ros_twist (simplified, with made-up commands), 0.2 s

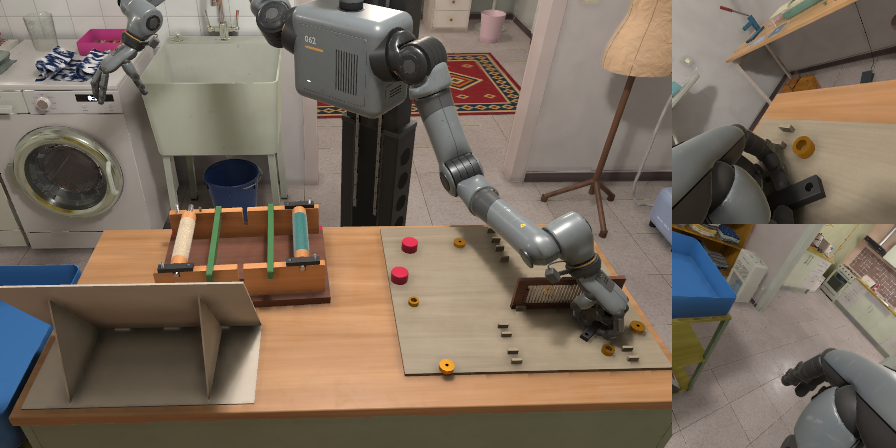R 424 -511 224, 0 0 -100, 91 -42 0, 96, tips 17 -13 122, 29 106 123, 6 107 125, -18 107 121. L 271 791 7, 0 1 -100, 5 -100 -1, 4, tips 17 -31 107, 25 -58 109, 6 -44 68, -13 -40 60. Base. Camera 1203 823 839, -64 -48 -60, -61 80 1

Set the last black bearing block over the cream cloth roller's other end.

right_twist: {linear: {x: 0.000, y: 0.000, z: 0.000}, angular: {x: 0.00, y: 0.00, z: 0.00}}
right_gripper: {position: 0.096}
right_thumb: {thumb_x: 0.000, thumb_y: 0.000, thumb_z: 0.000}
right_index: {index_x: 0.000, index_y: 0.000, index_z: 0.000}
right_middle: {middle_x: 0.000, middle_y: 0.000, middle_z: 0.000}
right_ring: {ring_x: 0.000, ring_y: 0.000, ring_z: 0.000}
left_twist: {linear: {x: -0.005, y: -0.002, z: 0.030}, angular: {x: 0.00, y: 0.00, z: 0.00}}
left_gripper: {position: 0.000}
left_thumb: {thumb_x: 0.000, thumb_y: 0.000, thumb_z: 0.000}
left_index: {index_x: 0.000, index_y: 0.000, index_z: 0.000}
left_middle: {middle_x: 0.000, middle_y: 0.000, middle_z: -0.009}
left_ring: {ring_x: 0.000, ring_y: -0.005, ring_z: -0.009}
cmd_vel: {linear: {x: 0.000, y: 0.000}, angular: {z: 0.00}}
